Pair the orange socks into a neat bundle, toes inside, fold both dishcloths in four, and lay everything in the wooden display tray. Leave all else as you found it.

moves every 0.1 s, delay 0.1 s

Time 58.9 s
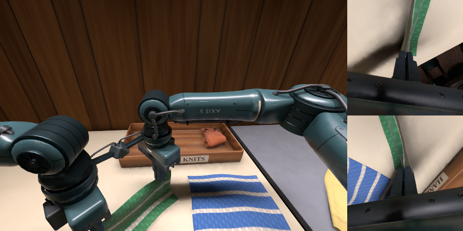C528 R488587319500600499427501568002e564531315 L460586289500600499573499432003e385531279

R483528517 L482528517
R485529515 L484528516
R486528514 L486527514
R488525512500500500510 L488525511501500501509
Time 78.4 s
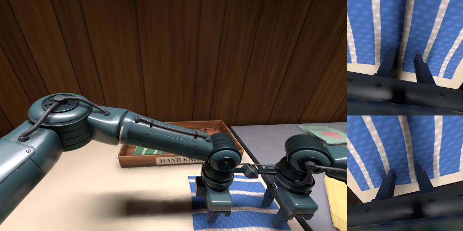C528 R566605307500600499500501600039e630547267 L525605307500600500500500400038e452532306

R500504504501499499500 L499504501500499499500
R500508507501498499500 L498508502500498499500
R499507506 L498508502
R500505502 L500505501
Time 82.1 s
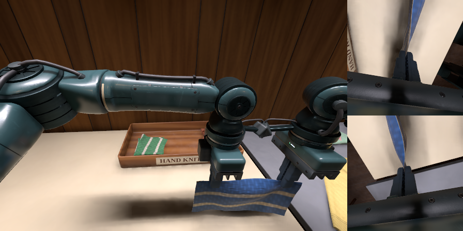C528 R566576309500600499498501600002e628541271 L524576307500600500502500400002e449519303

hold
hold
R477500502500491500500 L478500489500490500500
R453500504501482501500 L456500478500481500500
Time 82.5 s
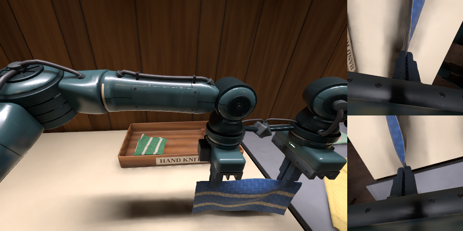C528 R565576309500600499497501600002e628541272 L523576307500600500503500400002e449519303

R441499505501478500500e467490551 L446499474500478500500e450489493
R442500505500478500500e461489550 L449499473499478501500e452487488
R441500504500478501500e454491548 L451500473499478501500
R439500504500478501500e451494544 L451500475499477500500
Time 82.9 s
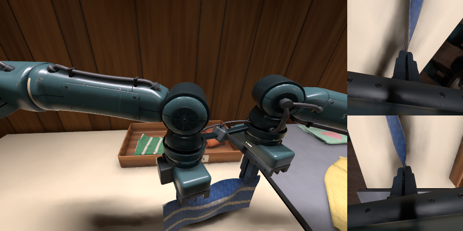C528 R540576310500600500465500594002e615537291 L502576295500600500535500406002e429514300

R438500503500478501500e447494539 L452499475499477500500
R438501503500479501500 L454500475499478501500
R441502503500481500500 L458502479499480501500
R445506504500483500500 L461505485500482500500
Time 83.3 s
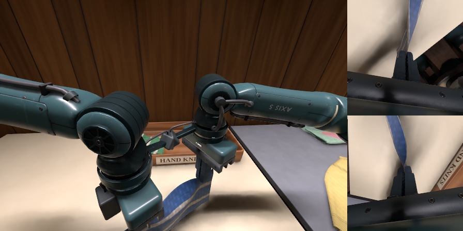C528 R514576311500600500437500578002e592534308 L482576285500600500563500422002e410512291

R459513509500489501500 L469513498500489500500
R472520515500495501500 L476520510
R478523520 L478523518499499501500
R479524521 L477523521
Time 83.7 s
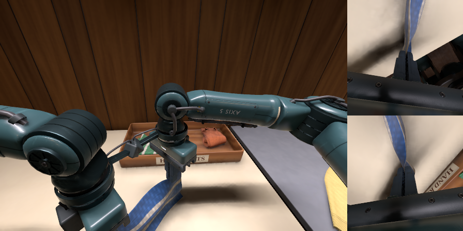C528 R497582315500600499427501568002e573536315 L469582285500600500573500432002e395517283

R479526521 L478525520e484518492
R481528520 L480528519e487517493
R483528518 L482529518e488517494
R484528516501500500500 L483528516
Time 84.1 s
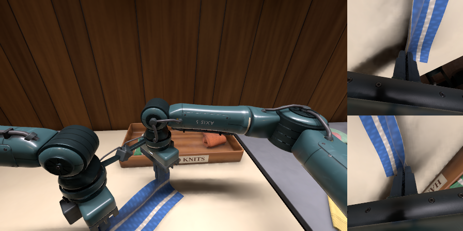C528 R488593324500600499427501568002e564542317 L460594293500600499573499432002e388525280

R486528514 L485528514
R488526511501500500510 L488526512501500500510
R493516507 L493516507
R498506502
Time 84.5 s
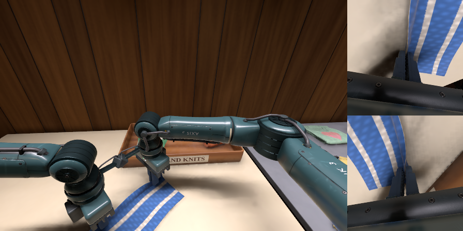C528 R482605329501600500427501568010e557548317 L454605299500600500573500432008e384532278

R500500500500500501500
R499499501500500501504 L500499501500500501504
R495499505500500500500 L495499505
R491498509500500500503 L490499509500500500503
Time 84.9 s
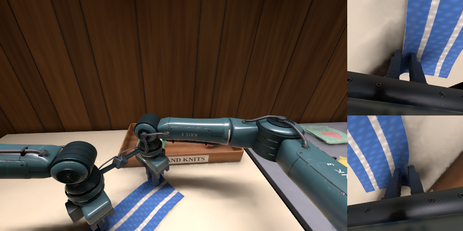C528 R482605330500600500427500568016e557549317 L454605300500600500573500432016e384533278

R489499510 L489499510
R491501509 L490501509
R493504507 L493503507
R496505505 L495505504
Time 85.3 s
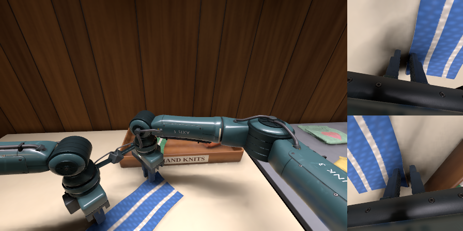C528 R477605334500600500427500568019e552549317 L449605304500600500573500432019e382534275

R498504502 L498504502
hold
hold
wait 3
L500499500
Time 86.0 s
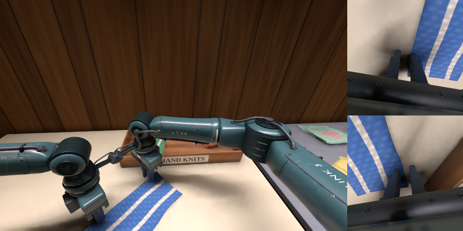C528 R477607335500600500427500568019e550549316 L448606304500600500573500432019e382535275

hold
hold
hold
R504487495498502501500 L504487497502502498500
R509476489497506502506 L507476496503506497506
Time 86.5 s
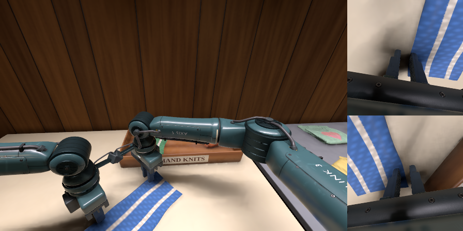C528 R477606335500600500427500568019e550549316 L448606304500600500573500432019e382534275

R512479480496517505500 L506480504504517495500e494493491
R512491472495528507507 L503491513505529493509e493499490
R509498469495535508500 L504497518505535491500e494504492
R506498469496537509505 L507499518504537491505
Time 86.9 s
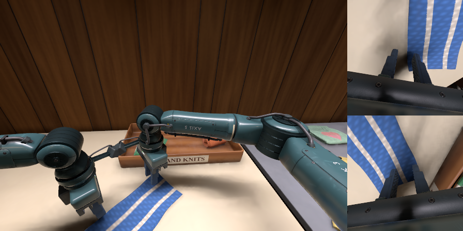C528 R481599327492600495445500584031e560548317 L451599306508600505554500416031e379532271

R502498471497538509500 L511499516503538490500
R499499472498538510505 L515500514502538490505
R495499475499538510500 L518500512501538490500
R494499479500538510505 L520499509499538490505
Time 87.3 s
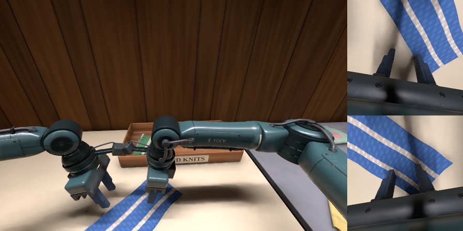C528 R483599314476597500498499600041e572550316 L455598313524597500502499400041e379536272

R492501483502537509500 L521500504498537491500e517506522
R492503487503535507500 L521503500497534492500e519507523
R493510491502527505500 L518510497498527495500e518507520
R495515496501518502500e486508501 L514516495499518498500
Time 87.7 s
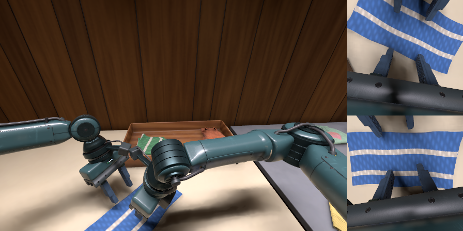C528 R480599306468593519550500587046e571552316 L464599315532593481450500414046e386539282

R497511498500510500500e490504501 L508512496500509499500
Re497499501
hold
R501500500 L500499500
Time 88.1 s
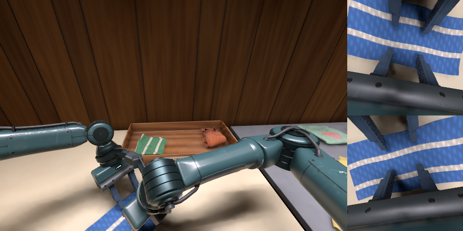C528 R478603305470592525564500577046e567554316 L468603314530592475436500423046e390541286

hold
hold
R499503500500498500500 L500503499500498500500
R498508498500495500500 L499508496500495501500
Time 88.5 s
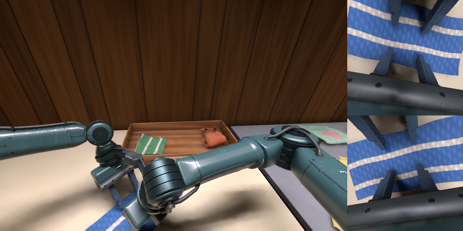C528 R479603305470592525564500577046e567554316 L468603314530592475436500423046e390541286

R498509498500494500500 L498510495500494501500
R499506499 L500507497
R499503501 L501505498
R499503501 L501506498
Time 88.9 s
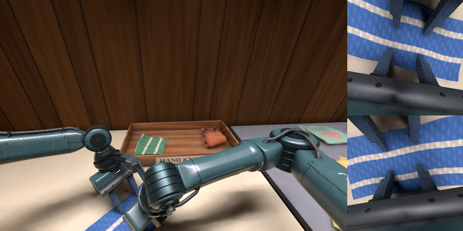C528 R478606305469592523559500581046e567556316 L468606313531592478441500419046e389542284

R499503501499500500496 L500505498499500500495
R499503500
R499504500
R500504501 L500504500
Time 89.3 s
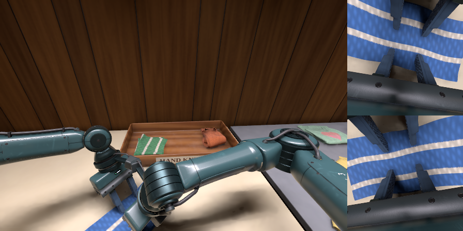C528 R478606305469592523559500581042e567556316 L468606312531592477441500419041e388542285

R500504501500500500496 L500505500500501500497
R499504500 L500505499
R499504499499500500495 L499505499500500500494
R500504500 L500505500
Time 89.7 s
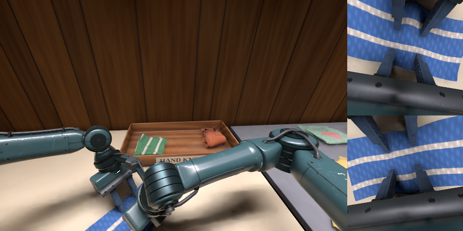C528 R477606305468592524559500581034e567556316 L468606312531592478441500419035e388543285

R501504501499500500490 L500504500499500500490
R500504500499500500490 L500505499499500500490
R499504499499500500490 L499505499500500500490
R500504500499500500490 L500505500
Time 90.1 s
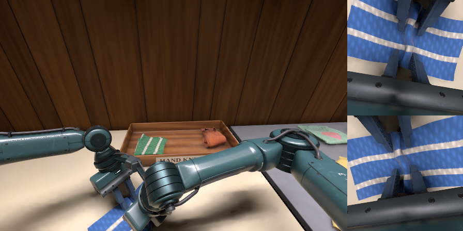C528 R477606305468592523559500581020e567556316 L468606312532592477441500419020e388543285

R500504501499500500492 L500505500500500500492
R500504500 L499504500499500501492
R500505500500500499495 L499505500500500501495
R500505501500500499495 L500505500500501500495
